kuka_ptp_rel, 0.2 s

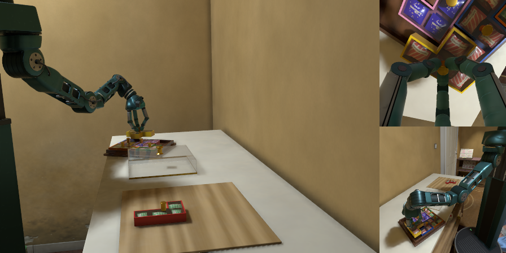R joints -9 54 57 -48 -98 -114, 653 -12 889, 1 -14 -99, -33 93 -13, 8, tips 0 -12 151, 11 6 151, -11 6 152. Torso joints 583. Base. Camera -727 -1144 1214, 84 51 -18, 52 -86 -3

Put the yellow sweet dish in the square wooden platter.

PTP_REL {A1 0.64, A2 0.45, A3 -1.38, A4 1.54, A5 -0.03, A6 0.56}
GRIP(0.0)
